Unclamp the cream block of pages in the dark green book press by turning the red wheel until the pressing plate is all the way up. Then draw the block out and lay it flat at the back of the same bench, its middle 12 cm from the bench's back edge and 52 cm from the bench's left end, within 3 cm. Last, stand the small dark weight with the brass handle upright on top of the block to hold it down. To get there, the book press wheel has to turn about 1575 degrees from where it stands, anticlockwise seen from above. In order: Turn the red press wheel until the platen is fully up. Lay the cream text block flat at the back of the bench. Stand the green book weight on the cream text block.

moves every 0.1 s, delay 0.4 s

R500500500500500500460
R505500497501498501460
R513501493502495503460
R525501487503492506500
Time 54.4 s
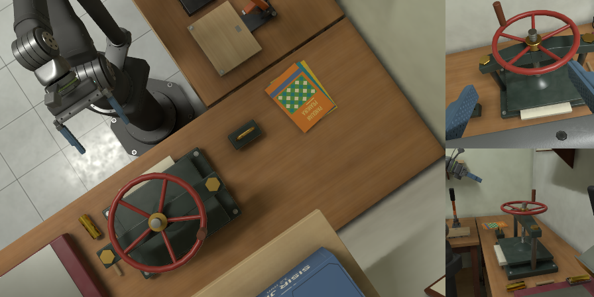C584 R434722279548548427418495443110

R537501482503489508462
R547502478504487509500
R550502480504488510500
R551502480504488510500
R551502481503488509500
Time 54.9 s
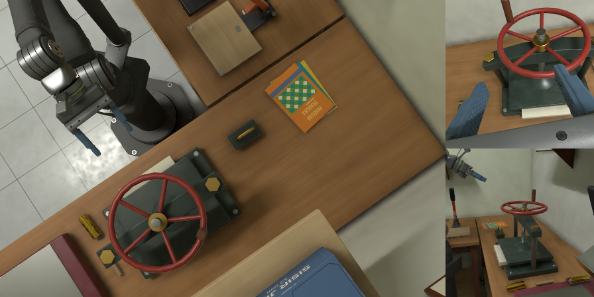C584 R441722275551553433424492436071

R552502480502489509500
R552502481502490509500
R551502482502490509500
R551502481501489509500
R546503477502487508500
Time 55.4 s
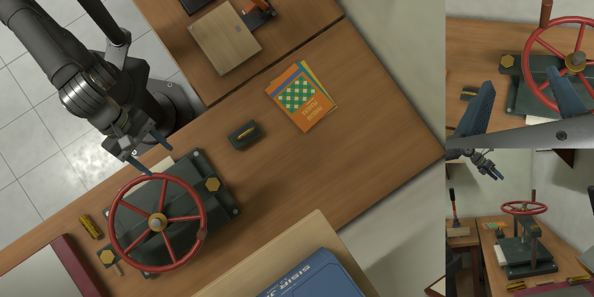C584 R468723264554567449442485420064

R540503471503485506500
R525503465504484503500
R508503463505483500500
R492503461506483498500
R480504462506483495500
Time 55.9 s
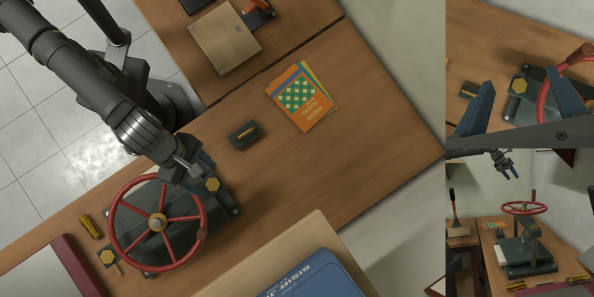C584 R495724252551578463464480409064

R473506463505483493500
R470509465505483493500
R472512468506484493500
R475516470506485494500
R485518478505488495500
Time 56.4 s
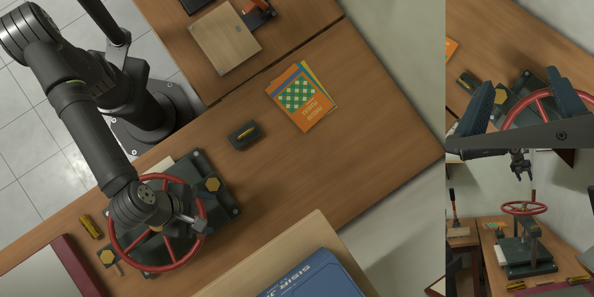C584 R493726232561579489494491401064

R497518488503492497500
R503513496
R502506499500499500500
hold
hold
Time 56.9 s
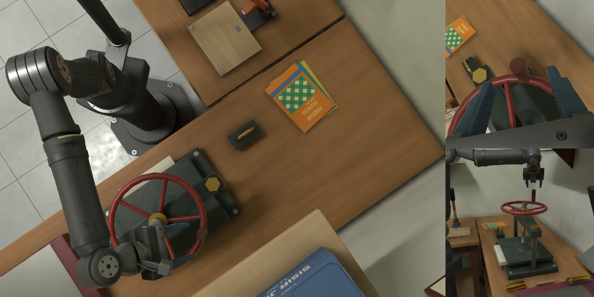C584 R482734217569571513519500402064

R501501501
R505505502
R510509503
R513513504
R515515504
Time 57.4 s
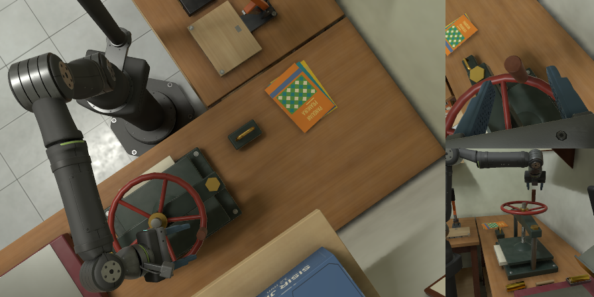C584 R482736217569571515521500402064

R517516505
R516515505
R513513505
R510511503
R505505502
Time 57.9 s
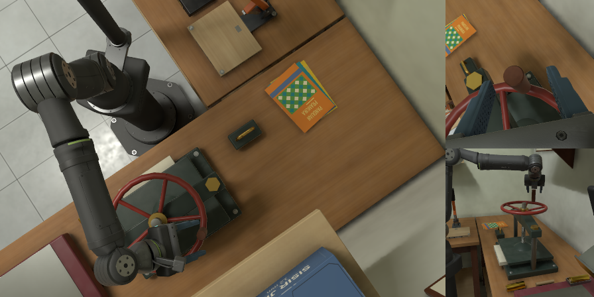C584 R489743219569571515521500402064

R502501501
hold
R500500500500500500460
R500500500500500500460
R500500500500500500460
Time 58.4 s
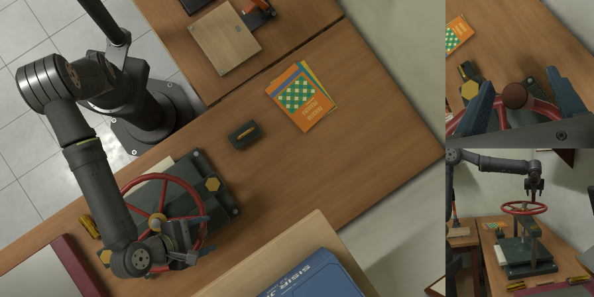C584 R494748220569571515521500402064

hold
R500500500500500500460
R500500500500500500474
hold
hold
hold
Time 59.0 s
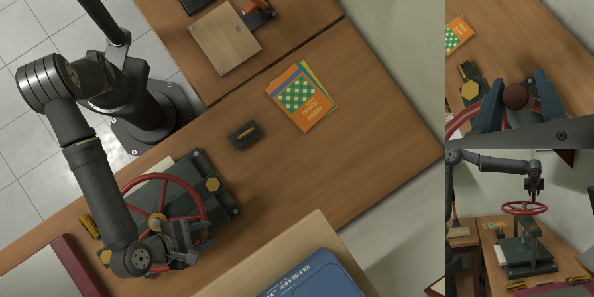C584 R494748221569571515521500402026

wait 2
R501500504
R502500510
R503500520
R501500528
R496500538
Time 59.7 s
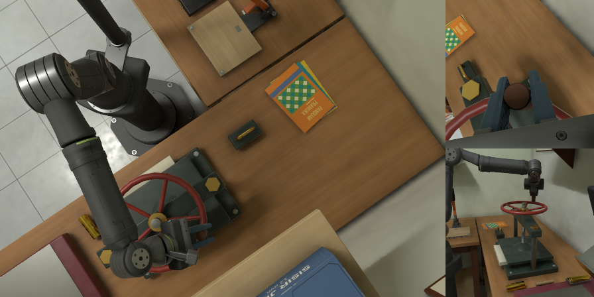C584 R494748221569571515521500402024

R489500546
R480500548
R472500543
R464500537
R460500531
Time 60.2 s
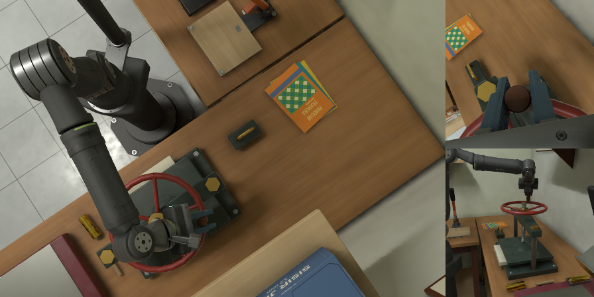C584 R494748232569571516523500403024

R463500521
R472500512
R484500505
hold
hold
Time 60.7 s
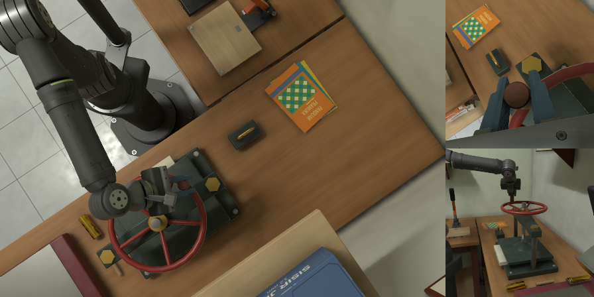C584 R480748253569571515522500402023

hold
R488500503
R474500505
R458500503
R449500498
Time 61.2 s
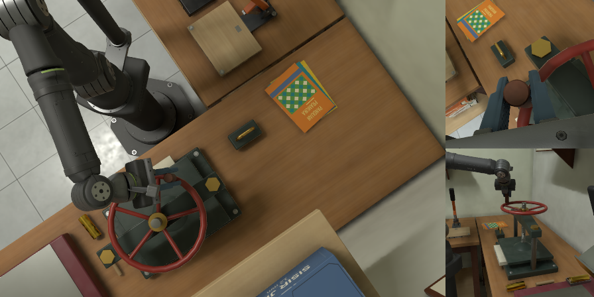C584 R472748256569571516522500402024

R445500487500501500500
R446500477
R453500465
R461500456
R471500446
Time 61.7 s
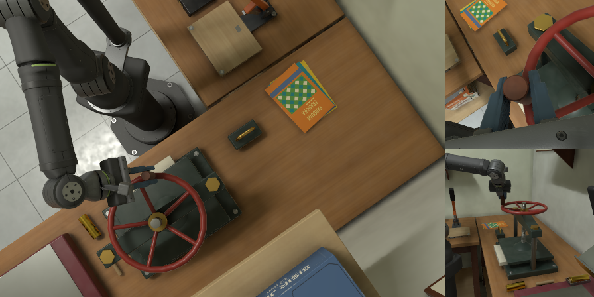C584 R454748257569571516523500403024

R483500440
R496500438
R507500437
R518500442
R526500444
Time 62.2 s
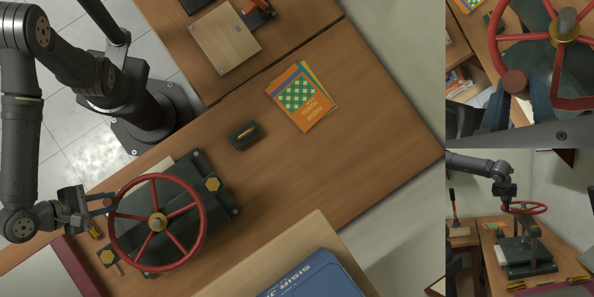C584 R431748238569571517523500403024

R535500450
R541501457
R548501466
R554501473
R557501485
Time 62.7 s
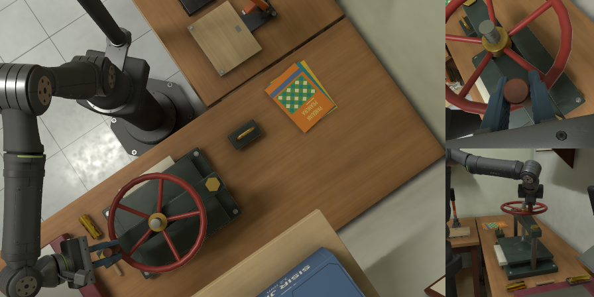C584 R437747208569571516523500403024

R560501493
R558501505
R556500514
R553500524
R549500531
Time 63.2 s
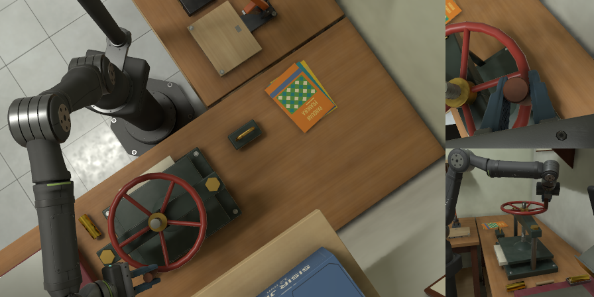C584 R463748195569571516523500403023

R542501539
R534501546
R523501553
R512501557
R499501559
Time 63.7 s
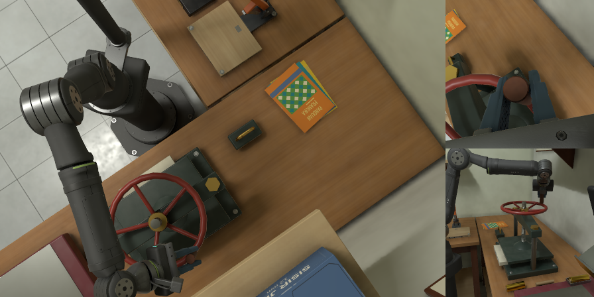C584 R487747208569571515522500402023

R486501555
R473500553
R464500546
R455500538
R449500529
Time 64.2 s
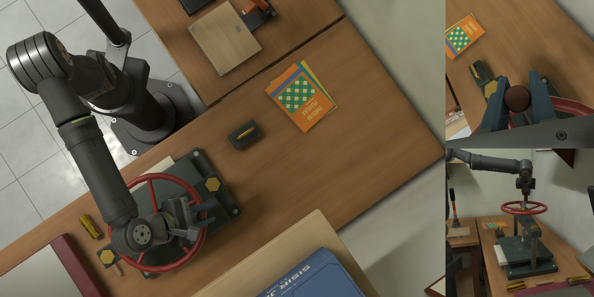C584 R493748236569571516522500402024

R444500519
R443500509
R442500498
R444500488
R447500476
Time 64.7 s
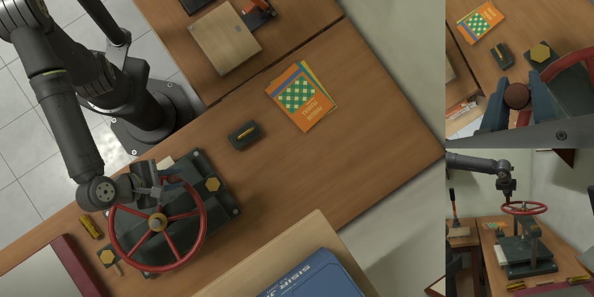C584 R472748257569570516522500402024

R453500467
R462500457
R469500449
R480500442
R493500440
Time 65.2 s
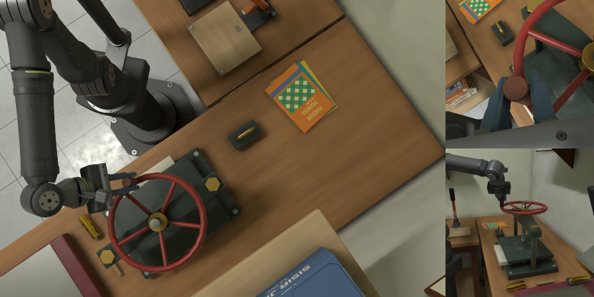C584 R443748252569570516523500403024

R505500438
R514500441
R525501443
R534501451
R542501457
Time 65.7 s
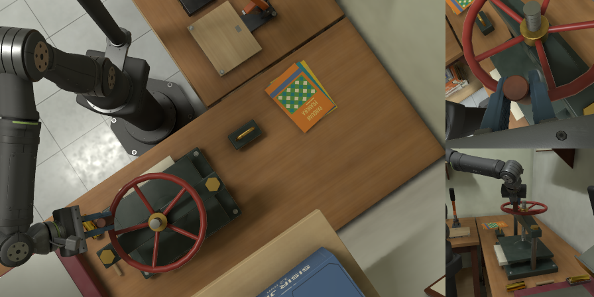C584 R430748226569571516522500403023

R549501464
R554501475
R558501484
R560500495
R559500504
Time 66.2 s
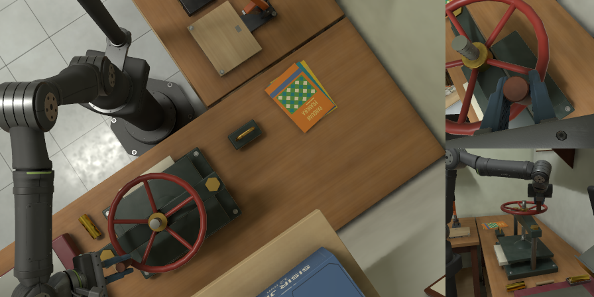C584 R445747200569571516522500403023

R558500515
R554500523
R548500531
R544501539
R536501547
